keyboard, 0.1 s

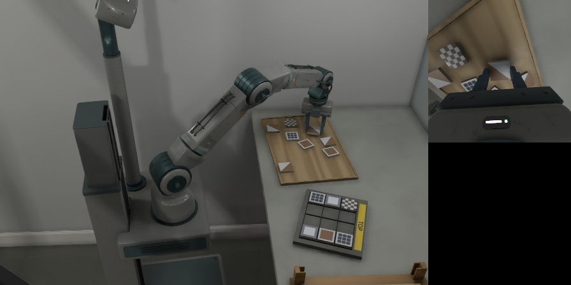R 366 1060 1471, 0 100 0, 96 0 -29, 46. Base. Camera 1096, -2 61 80, 100 3 0

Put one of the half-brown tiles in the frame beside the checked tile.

> d1 r6 s13 x4
